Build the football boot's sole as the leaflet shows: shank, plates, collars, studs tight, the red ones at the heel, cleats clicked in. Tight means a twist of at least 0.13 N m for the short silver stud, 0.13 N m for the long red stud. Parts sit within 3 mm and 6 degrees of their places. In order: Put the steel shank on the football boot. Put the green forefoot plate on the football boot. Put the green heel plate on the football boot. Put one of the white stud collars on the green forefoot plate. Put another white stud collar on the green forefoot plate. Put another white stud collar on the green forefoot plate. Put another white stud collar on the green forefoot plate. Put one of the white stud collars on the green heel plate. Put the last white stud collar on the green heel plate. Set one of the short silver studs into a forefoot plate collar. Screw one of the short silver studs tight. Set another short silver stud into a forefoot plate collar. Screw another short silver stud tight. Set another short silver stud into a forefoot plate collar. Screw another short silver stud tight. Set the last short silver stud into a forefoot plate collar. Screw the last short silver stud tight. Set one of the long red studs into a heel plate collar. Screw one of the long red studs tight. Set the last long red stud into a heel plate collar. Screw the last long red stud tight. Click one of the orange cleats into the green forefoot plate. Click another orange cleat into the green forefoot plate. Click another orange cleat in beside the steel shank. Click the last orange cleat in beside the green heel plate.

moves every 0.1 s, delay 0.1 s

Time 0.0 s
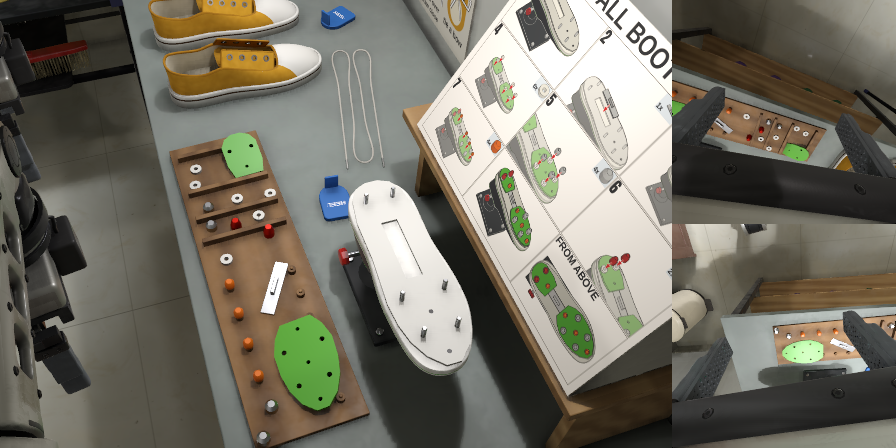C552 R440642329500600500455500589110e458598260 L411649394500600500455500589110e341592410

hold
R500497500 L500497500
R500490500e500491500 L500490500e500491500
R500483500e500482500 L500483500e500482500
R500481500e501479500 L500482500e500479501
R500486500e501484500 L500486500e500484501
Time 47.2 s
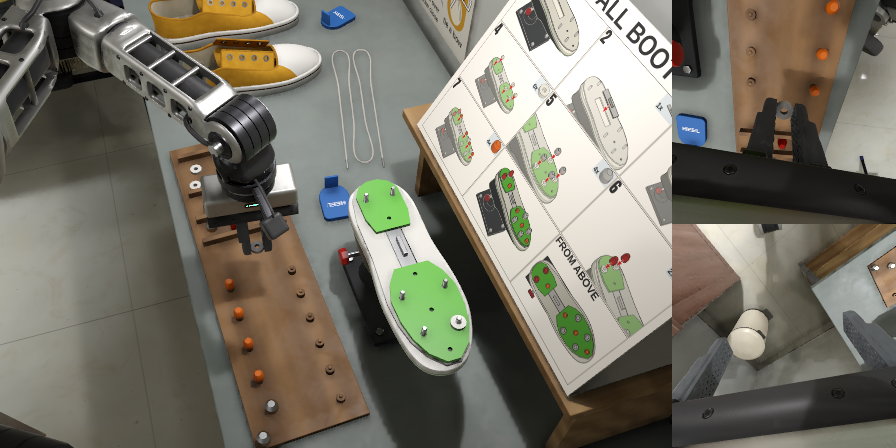C552 R465634272500600500509500600110e443593205 L478693388500600500402500479016e420634431

L536472472500502500500e546501483
L537473472500502499500e545496479
L537474471500502499500
L537476471500502500500
L539477471500502500500
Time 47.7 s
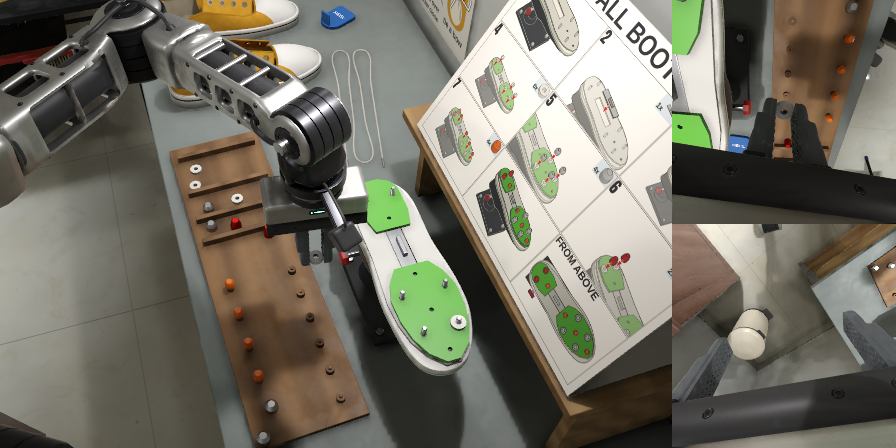C552 R465634272500600500509500600110e443593205 L498677372500600500402500482016e445634420

L540479470500502499500
L540483469500502499500
L539491469
L537500471500501499500
L525511481
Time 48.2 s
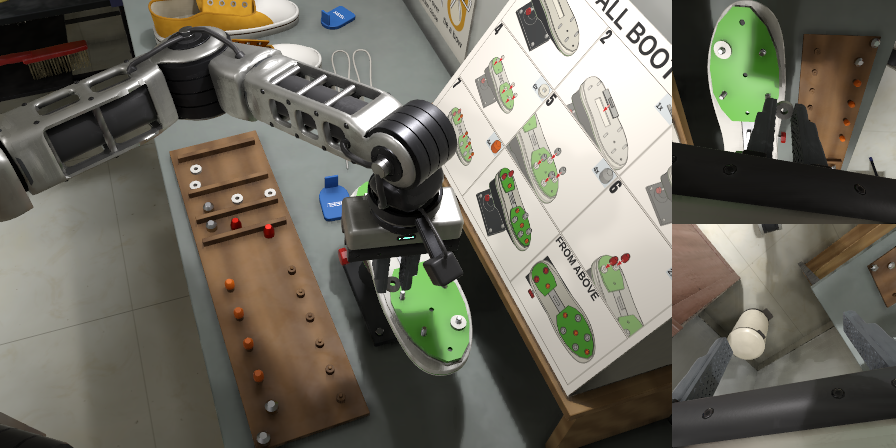C552 R465634272500600500509500600110e443593205 L520667355499600500401499486016e466630400

L511518492
L503514499
L501505501
hold
hold
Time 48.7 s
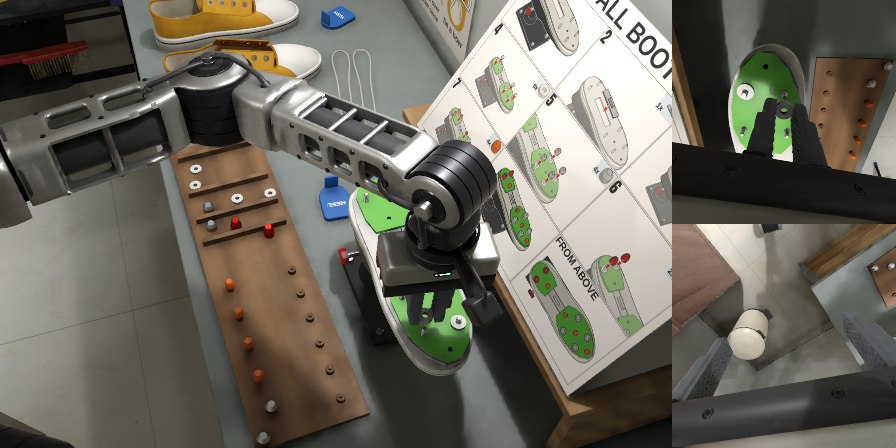C552 R465634272500600500509500600110e443593205 L527672350500600500401500486016e470632393

hold
L500502498
L501503497
L501504497
L500505498
L500506499
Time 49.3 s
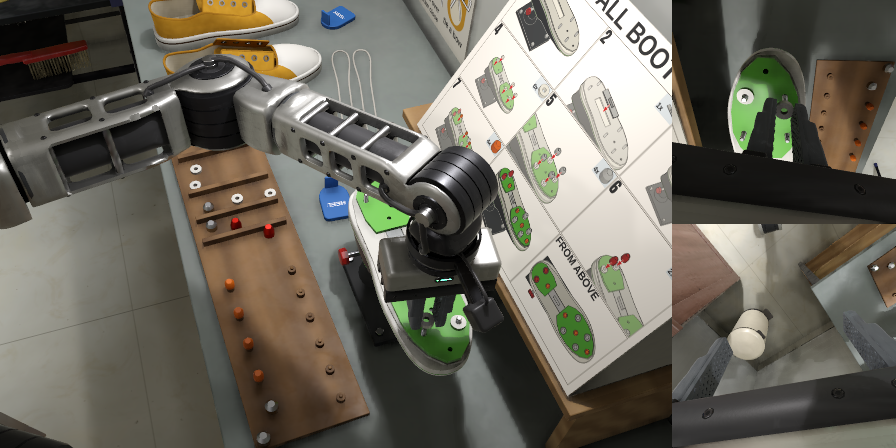C552 R465634272500600500509500600110e443593205 L527674349500600500401500486016e471632392

L500505499
L500505500
L500505500
L500505500
L500505500
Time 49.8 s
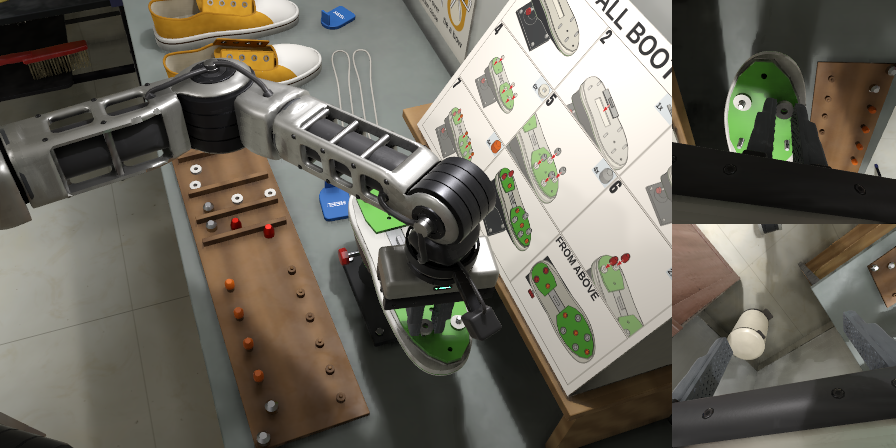C552 R465634272500600500509500600110e443593205 L527676349500600500401500486016e471633392

L500505500
L500505500
L500505500
L500505500
hold
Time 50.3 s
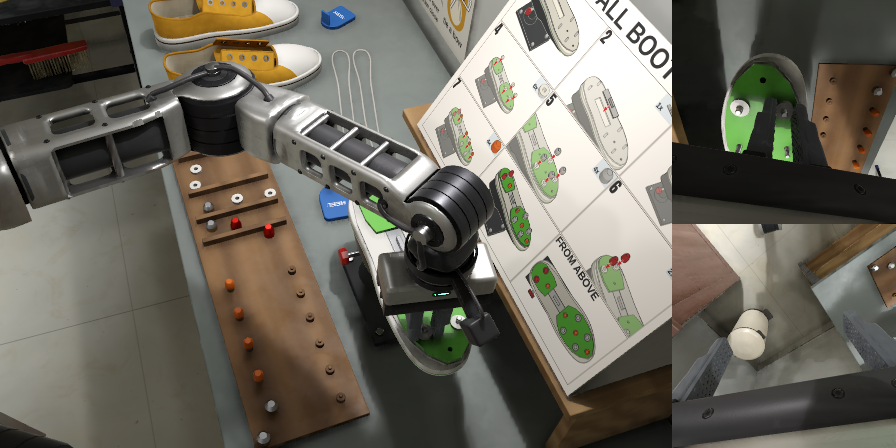C552 R465634272500600500509500600110e443593205 L527679349500600500401500486016e470635393

hold
L500501500500500500510
hold
hold
hold
L500498500
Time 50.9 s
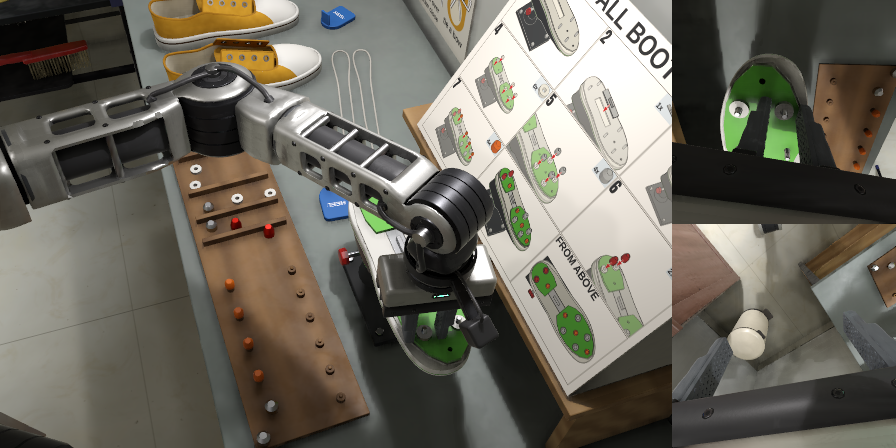C552 R465634272500600500509500600110e443593205 L527680349500600500401500486026e470635393

L499489501
L498478503
L491472512500499500500
L482472523500497500500
L474482532500496500500
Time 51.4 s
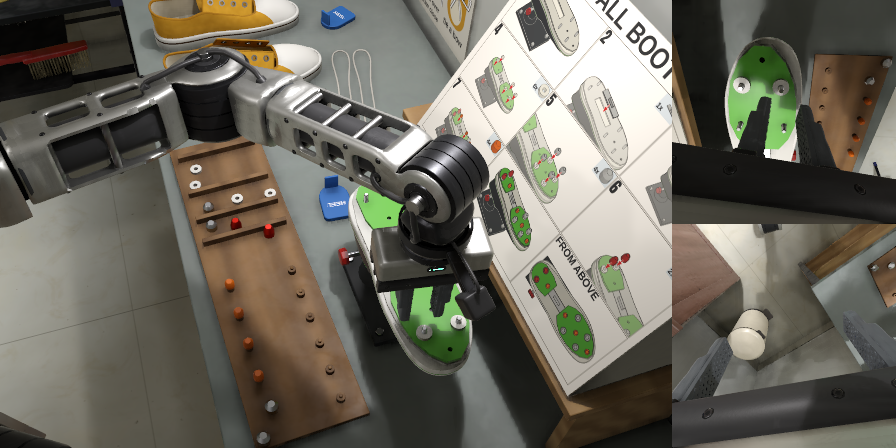C552 R465634272500600500509500600110e443593205 L524670353500600500401500485026e469632395

L470494537500496500500
L469504540500496501500
L469509540500496501500
L469512539500496501500
L469514539500496501500
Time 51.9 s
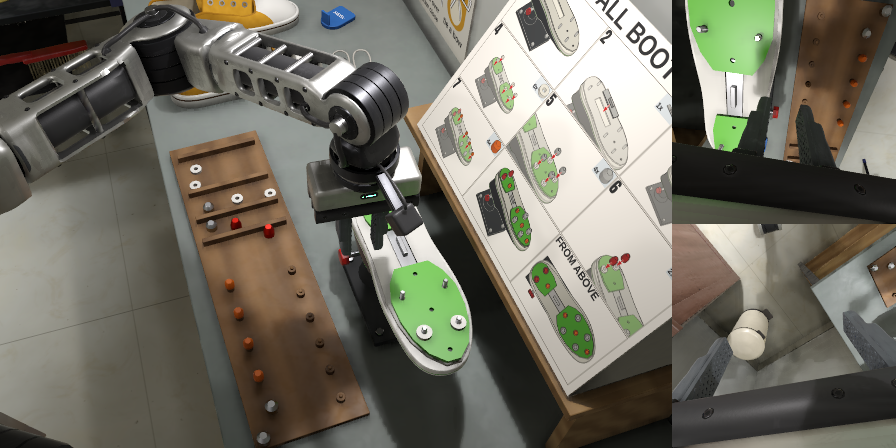C552 R465634272500600500509500600110e443593205 L507669374501600500403501477026e453632414

L470516538500495501500
L470517537500495500500
L471518537500496500500
L471519537500496501500
L471521537500495501500
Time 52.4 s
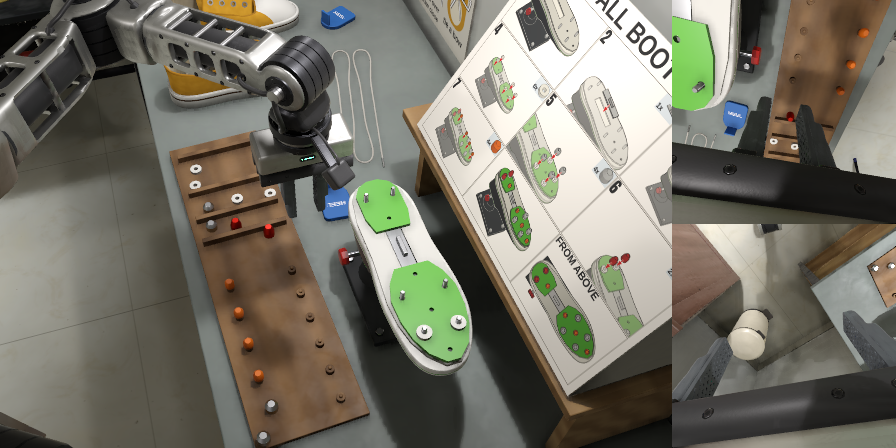C552 R465634272500600500509500600110e443593205 L491679395500600500405500469026e430633428

L471522536500495500500
L472523536501495500500
L472523536501496500500
L473525535500496500500e466495502
L473527533500496500500
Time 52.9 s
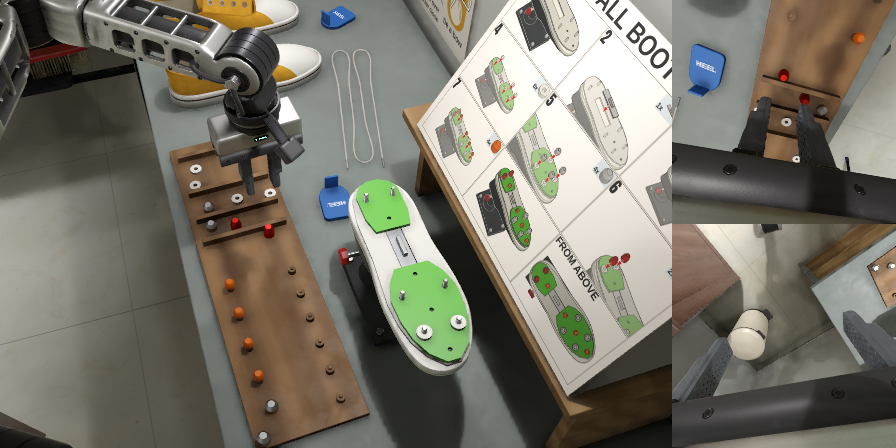C552 R465634272500600500509500600110e443593205 L475692415500600500408500461026e407630432

L475528531500497500500
L478529528500497500500
L485526519500498500500
L492520510
L497511504
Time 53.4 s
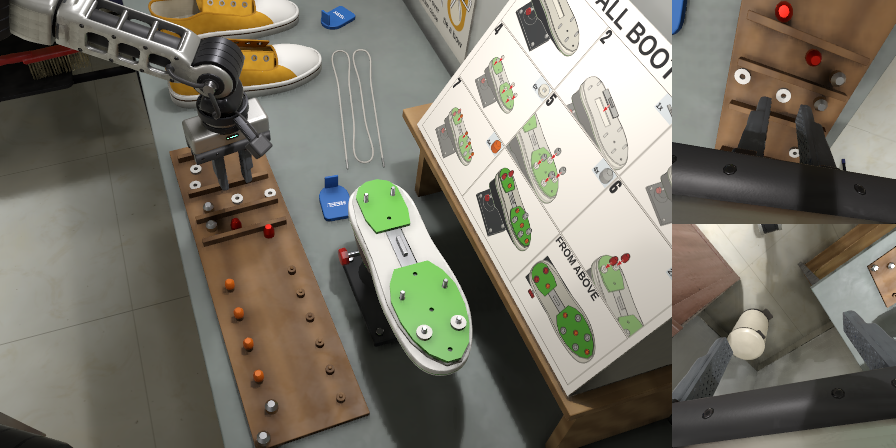C552 R465634272500600500509500600110e443593205 L463707429500600500410500456026e396627432

hold
hold
hold
L500508500
L500516500
L500517500
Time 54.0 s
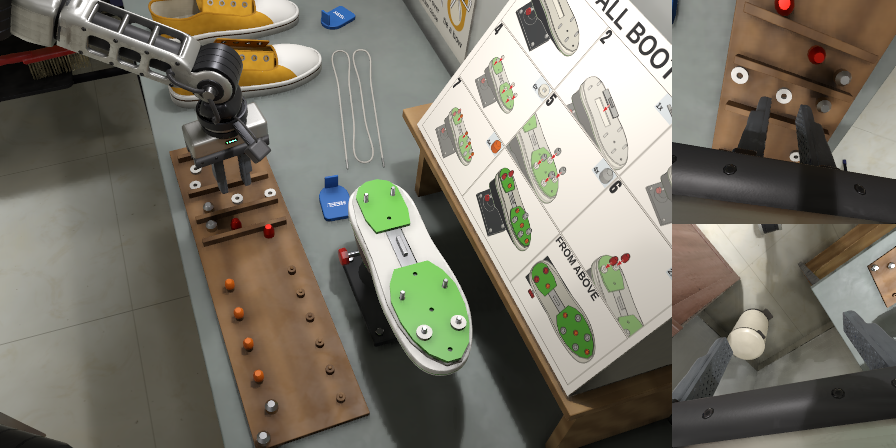C552 R465634272500600500509500600110e443593205 L463710429500600500410500456026e396627432

L500515500
L500511500
L500507500
L500504500
hold
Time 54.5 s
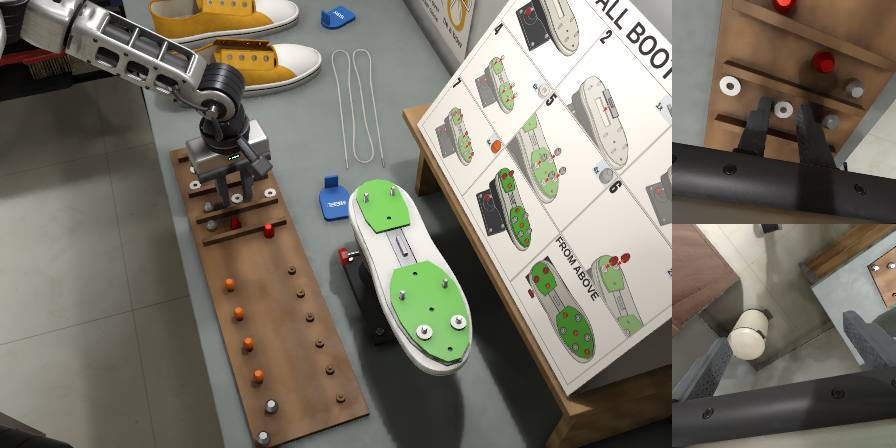C552 R465634272500600500509500600110e443593205 L463717429500600500410500456026e399628432

hold
hold
L500500500500500500474
hold
hold
hold
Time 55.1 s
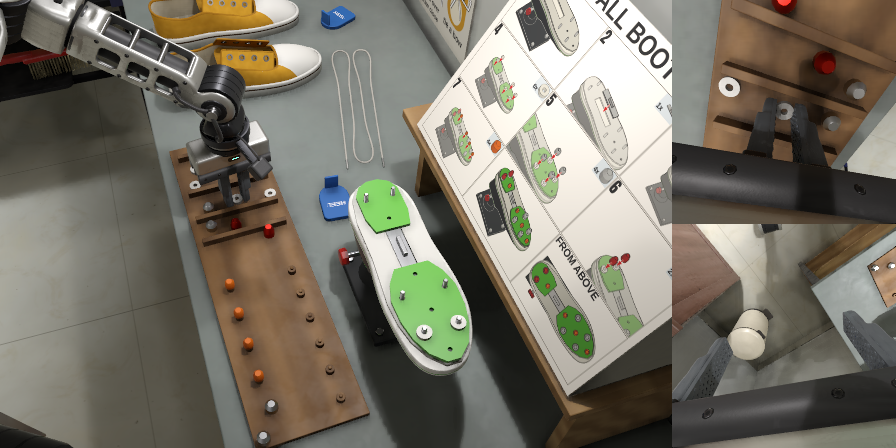C552 R465634272500600500509500600110e443593205 L463717429500600500410500456016e400628432

L501494500
L501484500
L502472498500501500500
L505462495500502500500
L510458490500503500500e496504500
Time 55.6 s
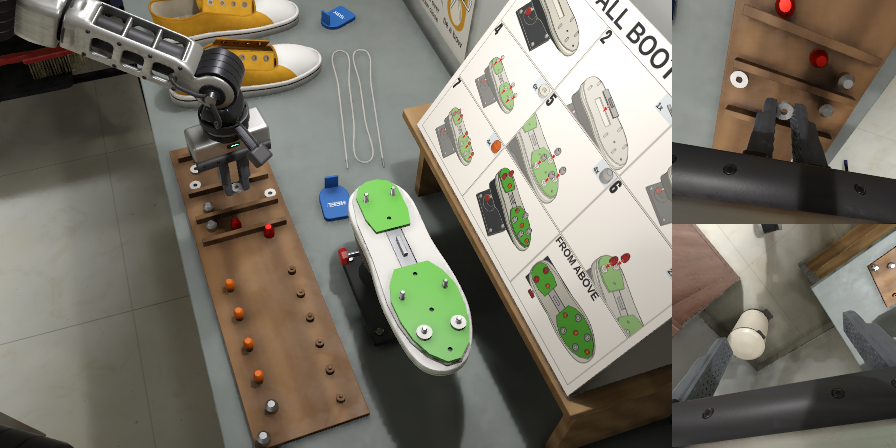C552 R465634272500600500509500600110e443593205 L464708429500600500410500457016e397627432

L517458485500503501500
L523461480500504501500
L527466476500504500500
L530469473500504500500
L532473471500504500500
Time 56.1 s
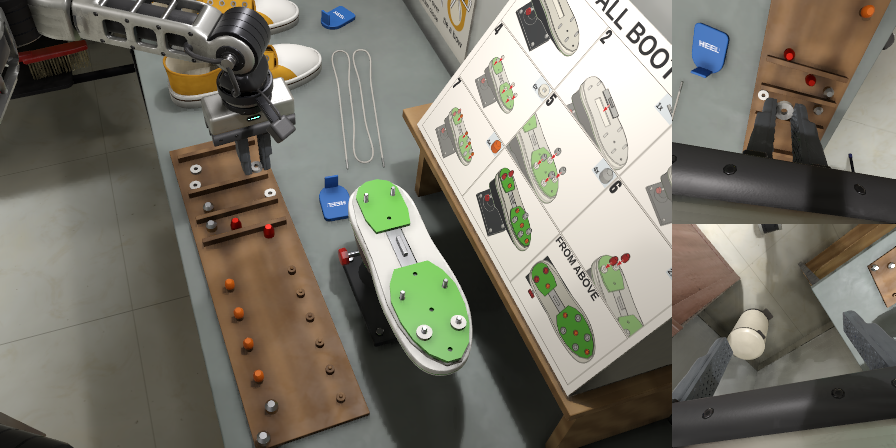C552 R465634272500600500509500600110e443593205 L475686418500600500407500463016e403629432

L534476470500505500500
L535478470500505500500
L535481469500505500500
L536483468500505500500
L536485467500505500500
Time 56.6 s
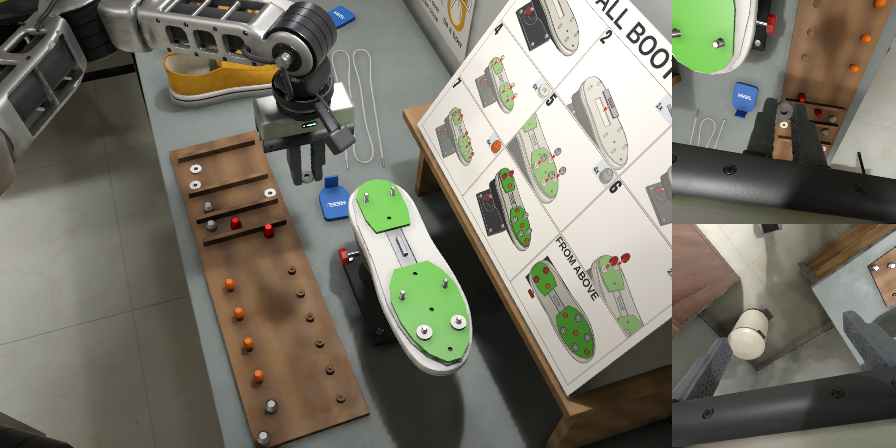C552 R465634272500600500509500600110e443593205 L494674401500600500404500472016e426633429

L537487467500504500500
L537489467500504499500
L537491467500504499500e540495473
L537493467500504499500e538494469
Re500501500 L538495467500504499500e536494466
